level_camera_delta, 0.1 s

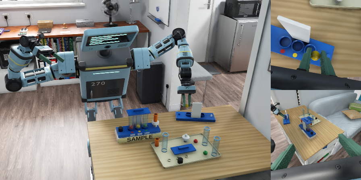R -441 553 1431, 81 42 -41, -33 -25 -91, 110. L 342 884 1525, 2 83 -55, -100 0 -5, 22. Base. Camera 975, 0 46 89, 100 -1 0

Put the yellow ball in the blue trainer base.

R500500500500500500500 L534495501501500500496 B500500500
